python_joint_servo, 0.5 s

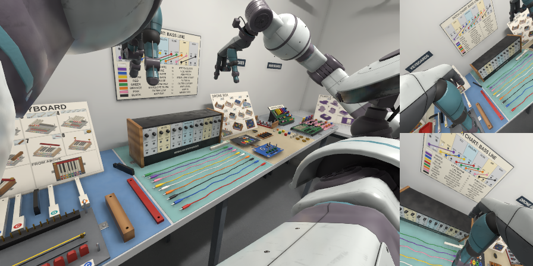R joints 155 24 -77 98 84 -101 72, 693 49 399, 0 0 -100, 100 0 0, 83, tips 21 -14 152, 22 126 154, 8 54 93. L joints 79 104 9 116 109 -98 27, 439 484 424, 0 0 -100, -100 0 0, 83, tips 21 14 152, 22 -126 154, 8 -54 93. Torso joints 281. Base. Camera 52 587 450, 78 -52 -36, -53 -85 7
right.servo_j([2.702, 0.422, -1.343, 1.709, 1.463, -1.755, 1.264])
right.gripper.move(0.083)
right.move_thumb(0.021, -0.014, 0.152)
right.move_index(0.022, 0.126, 0.154)
right.move_middle(0.008, 0.054, 0.093)
left.servo_j([1.387, 1.808, 0.158, 2.019, 1.905, -1.706, 0.476])
left.gripper.move(0.083)
left.move_thumb(0.021, 0.014, 0.152)
left.move_index(0.022, -0.126, 0.154)
left.move_middle(0.008, -0.054, 0.093)
torso.move(0.281)
base.move(0.000, 0.000, 0.000)

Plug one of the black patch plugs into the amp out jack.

right.servo_j([2.701, 0.425, -1.344, 1.709, 1.462, -1.753, 1.261])
right.move_index(0.022, 0.130, 0.153)
left.servo_j([1.377, 1.814, 0.163, 2.019, 1.907, -1.699, 0.477])
left.gripper.move(0.084)
left.move_index(0.022, -0.130, 0.153)
base.move(-0.066, 0.075, 0.084)
